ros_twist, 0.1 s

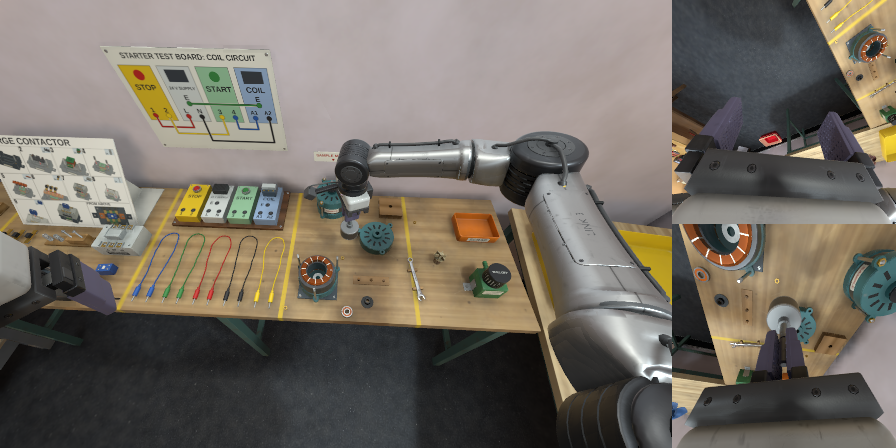R 539 -334 211, 0 0 -100, 95 -32 0, 9. L 447 143 493, 0 0 -100, 0 -100 0, 94. Base. Camera 218 -44 761, 47 -35 -81, -60 -80 0

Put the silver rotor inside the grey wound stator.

right_twist: {linear: {x: -0.044, y: 0.220, z: 0.026}, angular: {x: 0.00, y: 0.00, z: 0.00}}
right_gripper: {position: 0.000}
left_twist: {linear: {x: 0.000, y: 0.000, z: 0.000}, angular: {x: 0.00, y: 0.00, z: 0.00}}
left_gripper: {position: 0.094}
cmd_vel: {linear: {x: 0.000, y: 0.000}, angular: {z: 0.00}}
